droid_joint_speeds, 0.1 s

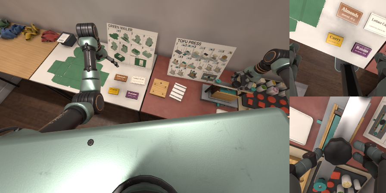R joints 1 64 72 65 -83 -20, 396 -640 217, 0 1 -100, 100 7 0, 53, tips 0 -35 145, 12 35 147, -12 35 147. L joints 37 -6 76 -5 -113 92, 590 192 266, 0 0 -100, 0 -100 0, 126, tips 0 75 145, 12 -74 147, -12 -74 147. Torso joints 945. Base. Camera 112 -9 832, 39 -4 -92, -11 -99 0

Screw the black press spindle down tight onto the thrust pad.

[-0.07, 0.03, 0.10, -0.03, 0.03, -0.84, 0.58, 0.000, 0.000, 0.000, 0.000, 0.000, 0.000, 0.000, 0.000, 0.000, 0.00, 0.00, 0.01, 0.00, 0.00, 0.00, 0.00, 0.000, 0.000, 0.000, 0.000, 0.000, 0.000, 0.000, 0.000, 0.000, 0.000, 0.000, 0.000, 0.00]
